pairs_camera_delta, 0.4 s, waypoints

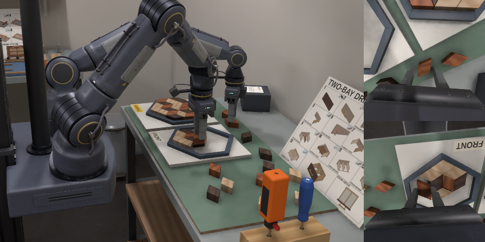R 57 39 1556, -2 93 38, -31 -37 88, 33. L 183 -18 1792, -2 93 37, 26 -35 90, 46. Base. Camera 707, 3 -92 -38

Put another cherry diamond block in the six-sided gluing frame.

R: position x=+0 y=+0 z=+0 grip=-6 | L: position x=+1 y=+1 z=-1 | base forward=+0 left=+0 turn_left=+0.0
